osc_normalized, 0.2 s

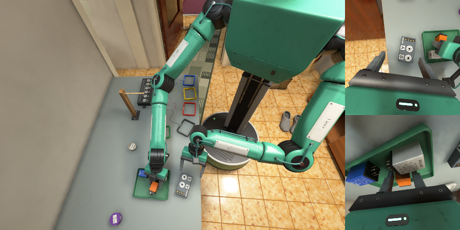R 770 -130 24, 48 15 -87, -31 95 0, 46. L 617 -4 130, 53 19 -82, 34 -94 0, 88. Camera 759 97 922, -36 -40 -84, -63 77 -10

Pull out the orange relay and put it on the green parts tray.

[-0.002, 0.001, -0.003, 0.005, 0.005, 0.005, 0.16, -0.029, 0.012, 0.037, -0.002, -0.002, 0.005, -0.59]
